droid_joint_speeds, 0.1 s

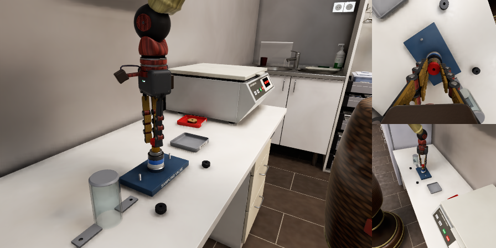R joints 45 27 36 81 0 35 128, 457 -422 866, 0 0 -100, -13 99 0, 26. Torso joints 263. Base. Camera 620 134 1112, -39 -86 -34, -91 40 2

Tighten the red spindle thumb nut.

[0.00, 0.02, -0.01, -0.02, -0.01, 0.04, 2.09, 0.69, 0.000, 0.000, 0.000, 0.00]
